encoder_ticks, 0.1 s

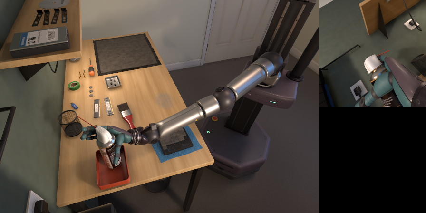R joints 23 95 -59 17 -122 38 -108, 844 -439 928, 99 -2 13, -9 -85 51, 96, tips 26 -28 116, 24 128 112, 1 111 122, -14 110 121, -24 100 104. Torso joints 531. Camera 1052 -80 1520, -60 -33 -73, -49 87 0
2308,3131,1375,2245,665,2485,822,96,26,-28,116,24,128,112,1,111,122,-14,110,121,-24,100,104,531

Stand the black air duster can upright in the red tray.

2304,3129,1378,2252,667,2485,828,96,26,-28,116,24,128,112,1,112,122,-14,110,121,-25,103,103,531
